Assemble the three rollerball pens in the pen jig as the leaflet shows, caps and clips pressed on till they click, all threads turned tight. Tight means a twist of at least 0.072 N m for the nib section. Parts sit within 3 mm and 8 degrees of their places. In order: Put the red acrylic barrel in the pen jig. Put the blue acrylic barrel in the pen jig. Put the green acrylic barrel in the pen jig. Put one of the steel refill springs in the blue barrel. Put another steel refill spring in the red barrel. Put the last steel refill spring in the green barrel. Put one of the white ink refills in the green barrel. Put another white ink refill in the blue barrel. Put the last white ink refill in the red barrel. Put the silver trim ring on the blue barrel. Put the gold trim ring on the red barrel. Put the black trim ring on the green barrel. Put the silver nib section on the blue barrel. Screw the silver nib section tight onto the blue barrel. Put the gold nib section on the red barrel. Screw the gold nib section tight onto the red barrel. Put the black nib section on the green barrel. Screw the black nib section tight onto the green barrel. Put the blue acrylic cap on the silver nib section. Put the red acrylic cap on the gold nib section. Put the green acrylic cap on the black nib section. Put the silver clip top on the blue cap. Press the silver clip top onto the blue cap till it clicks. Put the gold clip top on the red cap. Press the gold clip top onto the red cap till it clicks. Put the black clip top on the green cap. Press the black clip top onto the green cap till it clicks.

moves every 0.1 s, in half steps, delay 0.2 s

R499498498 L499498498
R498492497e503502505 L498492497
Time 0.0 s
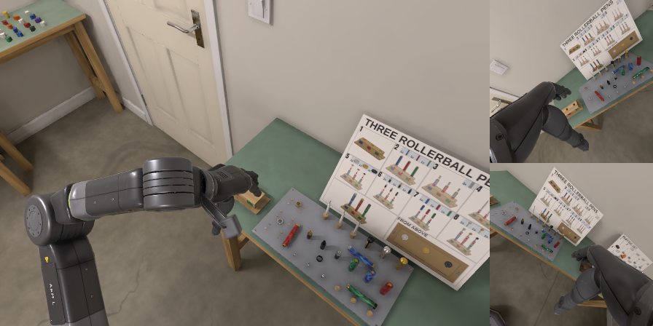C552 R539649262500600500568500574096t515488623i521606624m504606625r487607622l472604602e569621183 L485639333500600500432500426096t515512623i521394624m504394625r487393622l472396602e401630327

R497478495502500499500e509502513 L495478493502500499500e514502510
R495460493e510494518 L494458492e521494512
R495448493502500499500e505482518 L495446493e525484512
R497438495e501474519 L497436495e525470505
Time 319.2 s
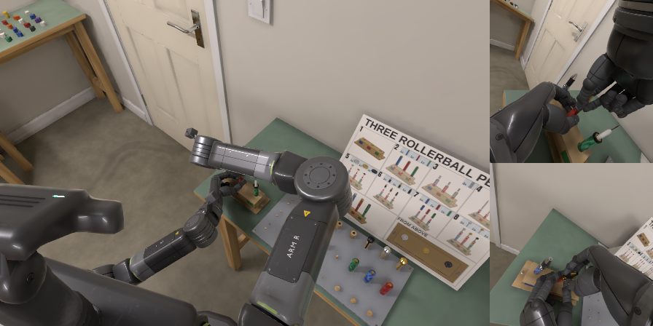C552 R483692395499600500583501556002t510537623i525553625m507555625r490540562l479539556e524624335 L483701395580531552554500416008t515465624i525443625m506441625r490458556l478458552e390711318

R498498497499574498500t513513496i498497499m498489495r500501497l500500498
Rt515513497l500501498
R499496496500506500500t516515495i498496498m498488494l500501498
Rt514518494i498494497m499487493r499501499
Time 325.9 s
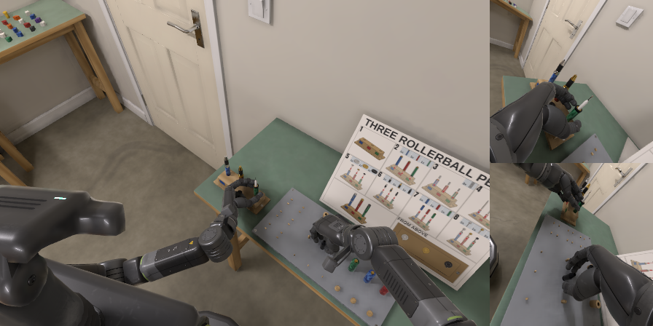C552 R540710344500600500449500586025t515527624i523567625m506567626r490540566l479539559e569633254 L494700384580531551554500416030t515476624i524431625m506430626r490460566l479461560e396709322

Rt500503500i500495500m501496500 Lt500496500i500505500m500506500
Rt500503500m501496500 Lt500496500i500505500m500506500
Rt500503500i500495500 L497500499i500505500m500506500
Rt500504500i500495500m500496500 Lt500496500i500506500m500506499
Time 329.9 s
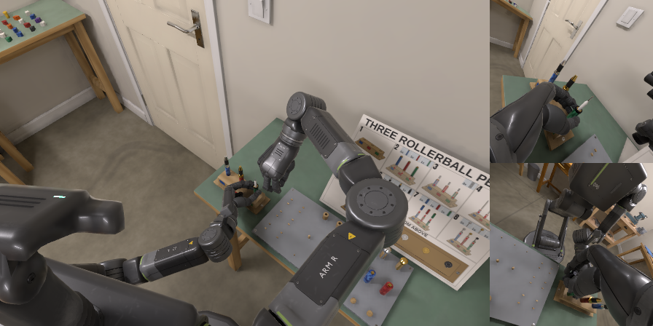C552 R509676372500600500432500427004t515536624i524555625m506556625r490542556l478542551e544622320 L493700385580530552554500416010t515467624i524443625m506442626r490457556l478458551e396709322

R471482522500458500500
R473484524502460499500
R471484525502458499500e436482537
R471484522502458499500e431464533
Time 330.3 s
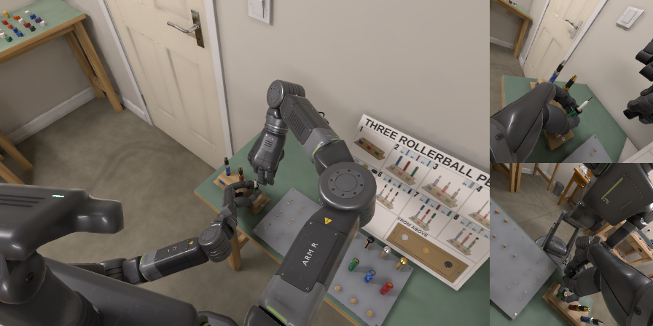C552 R504673377499600500454499411004t515536624i524555625m506556625r490542556l478542551e533621329 L493700385580530551554500416010t515467624i524443625m506442626r490457556l478458551e396709322

R471486522499458498500e420454525 Lt500489496
R475490520500460500500e422458524
R476496519502460499500e428470523
R481506515502458499500e445488516
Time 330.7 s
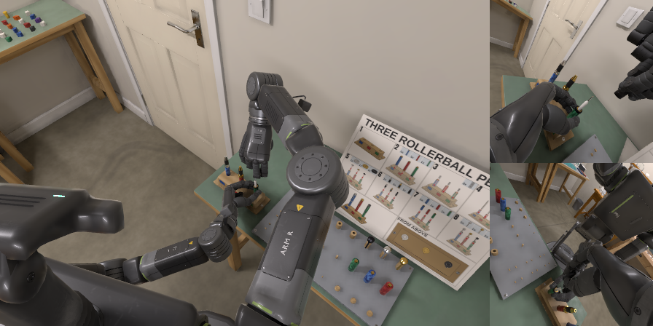C552 R499671381500600500481500402004t515536624i524555625m506556625r490542556l478542551e520615335 L493700385580530551554500416010t515467624i524443625m506442626r490457556l478458551e396709322

R485516513502458499500e459502514
R490524507500466500500e478514510
R494524502500474500500e495518506
R499524498500486500500
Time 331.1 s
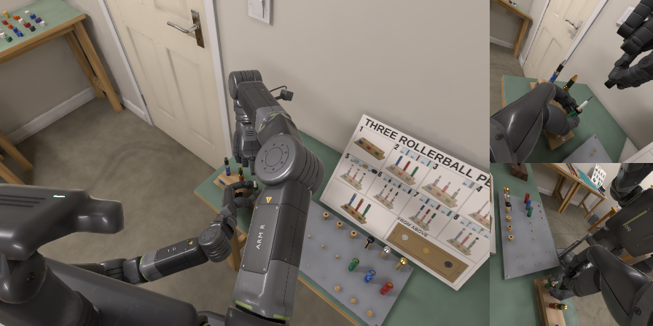C552 R495672385500600500508500400004t515536624i524555625m506556625r490542556l478542551e509612338 L493700385580530551554500416010t515467624i524443625m506442626r490457556l478458551e396709322

R499524498 L499498498
R499514498
hold
hold
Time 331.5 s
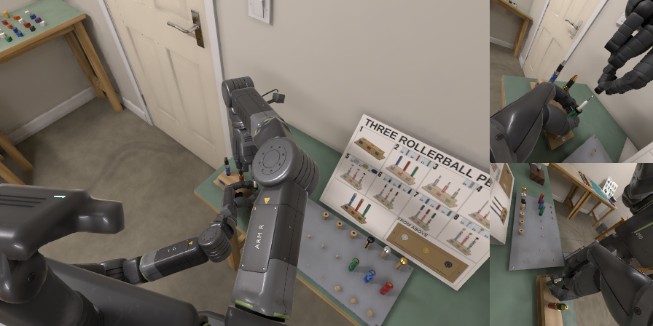C552 R494677385500600500520500402004t515536624i524555625m506556625r490542556l478542551e508615339 L493700385580530551554500416010t515467624i524443625m506442626r490457556l478458551e396709322

hold
hold
hold
hold
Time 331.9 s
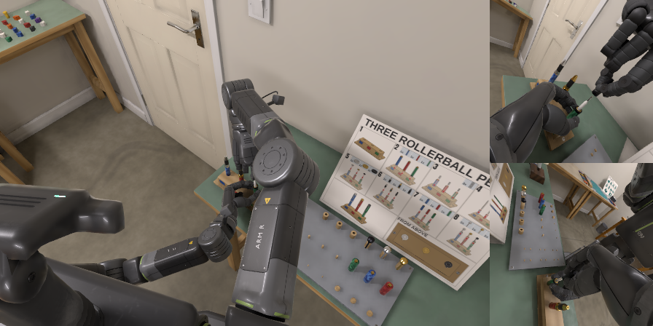C552 R494678385500600500520500402004t515536624i524555625m506556625r490542556l478542551e509615339 L493700385580530551554500416010t515467624i524443625m506442626r490457556l478458551e396709322

R501498497 L501498497
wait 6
R498498497499500498500
R497500495498500494500
R497500495497500492500
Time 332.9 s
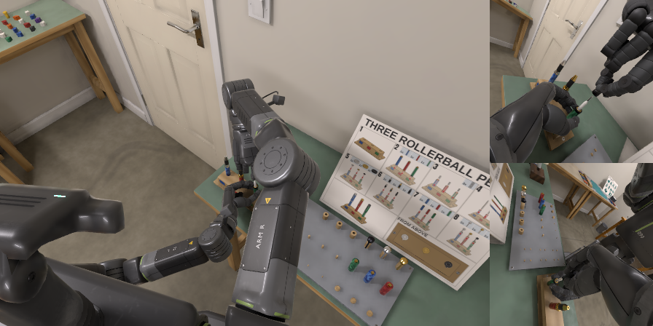C552 R495678385500600500520500402004t515536624i524555625m506556625r490542556l478542551e509615339 L493700385580530551554500416010t515467624i524443625m506442626r490457556l478458551e396709322

R497502495497500492500
R497508495
R498516497
R499528498
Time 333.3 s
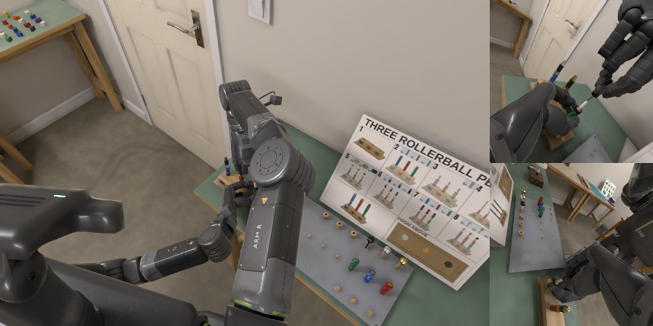C552 R494679385504600498520497402004t515536624i524555625m506556625r490542556l478542551e507616339 L493700385580530551554500416010t515467624i524443625m506442626r490457556l478458551e396709322

R500536500e502532506
R499538498t500510497i499493497m500495498r500501500e503534505
R501530497
R501522497
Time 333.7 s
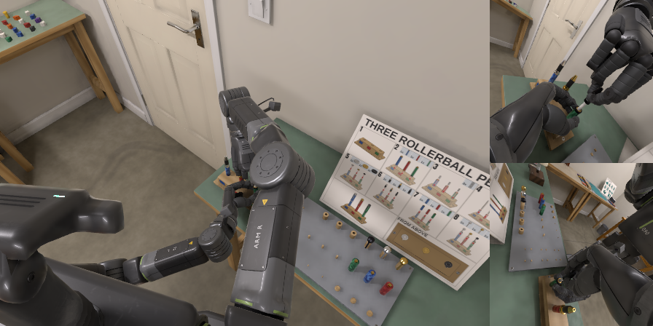C552 R494685385505600498520497402004t515536624i524555625m506556625r490542556l478542551e507619340 L493700385580530551554500416010t515467624i524443625m506442626r490457556l478458551e396709322

R499516498
R499510498503498505500
R499508498504506509500
R501504497506544508500
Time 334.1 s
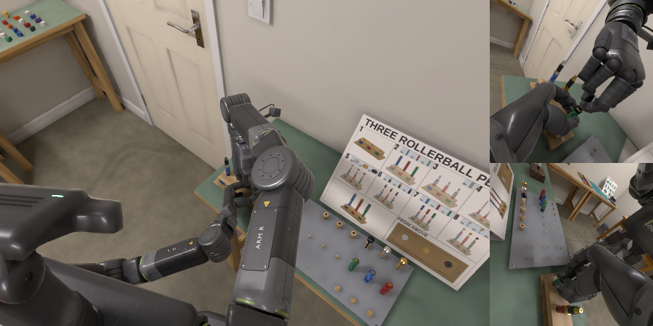C552 R494689385504600498520497402004t514536624i524554625m507556625r490543556l478542551e508623340 L493700385580530551554500416010t515467624i524443625m506442626r490457556l478458551e396709322

R499504498502586503500e534516489
R499504498500612500500t503510497
R499504498500620500500
R499502498501620502500
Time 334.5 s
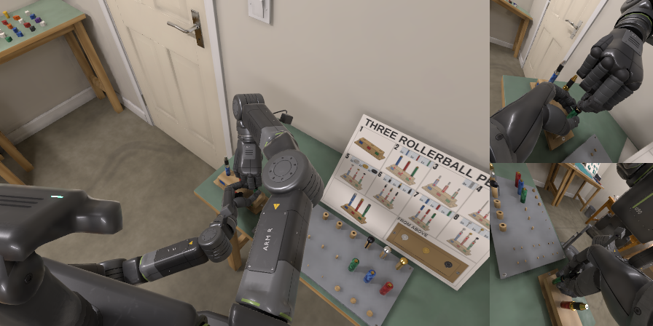C552 R494690385501600500485500401004t514536624i524554625m507556625r490543556l478542551e512625339 L493700385580530551554500416010t515467624i524443625m506442626r490457556l478458551e396709322

R501502497501622502500
R501502497501622502500e612508433
R499502498501620502500
R499502498501620502500e594486418
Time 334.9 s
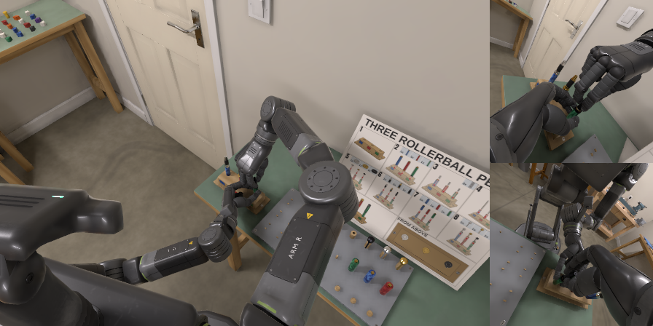C552 R494690385501600500419501441004t514536624i524554625m507556625r490543556l478542551e528625332 L493700385580530551554500416010t515467624i524443625m506442626r490457556l478458551e396709322

R499502498501620502500
R499502498501620502500e556448430
R496502498501616502500
R496502498501600502500e504412463
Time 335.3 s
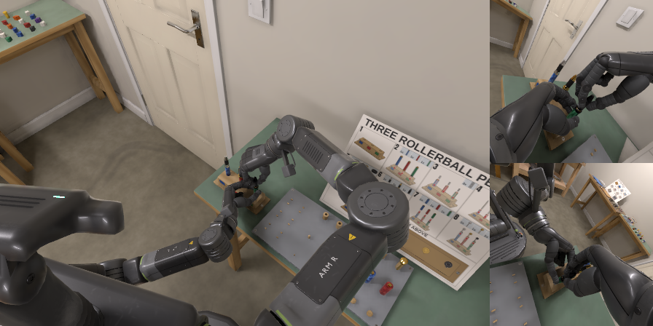C552 R494690385501600500401501515004t515535624i524554625m507556625r490543556l478542551e546623318 L494700385580530551554500416010t515467624i524443625m506442626r490457556l478458551e396709322

R496502498501584502500
R496502498501574502500
R498502497500564500500e428398515
R499502496500550500500e445430511
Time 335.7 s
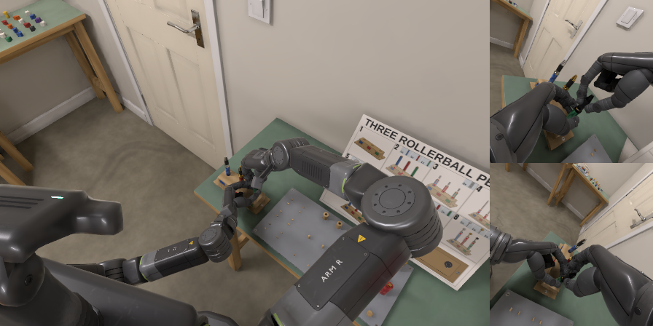C552 R494690385501600500430501571004t514535624i524554625m507555625r490543556l478542551e548607310 L493700385580530552554500416010t515467624i524443625m506442626r490457556l478458551e396708322

R499502496500540500500e472468505
R501502497500534500500e488490503
R499502498500532500500t504512497
R499502498499532498500e510514500
